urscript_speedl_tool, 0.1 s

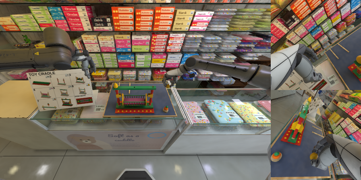R 252 452 534, 0 100 1, -93 0 36, 19, tips 15 31 134, 26 67 135, 6 65 135, -11 46 60. L -272 304 475, 0 100 0, 1 0 -100, 49, tips 13 -18 134, 25 -84 135, 7 -84 136, -11 -43 71. Base. Head 0 43. Camera 1484, 0 68 73, 100 0 0

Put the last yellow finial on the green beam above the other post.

speedl(in_tool([0.043, 0.033, -0.214, 0.00, 0.00, 0.00]), a=5) # right
rq_move(246) # right
set_thumb([0.000, 0.000, 0.000]) # right
set_index([0.000, 0.000, 0.000]) # right
set_middle([0.000, 0.000, 0.000]) # right
set_ring([0.000, 0.000, 0.000]) # right
speedl(in_tool([0.000, 0.000, 0.000, 0.00, 0.00, 0.00]), a=5) # left
rq_move(134) # left
set_thumb([0.000, 0.000, 0.000]) # left
set_index([0.000, 0.000, 0.000]) # left
set_middle([0.000, 0.000, 0.000]) # left
set_ring([0.000, 0.000, 0.000]) # left
set_base([0.000, 0.000, 0.00])
set_head([0.00, 0.00])
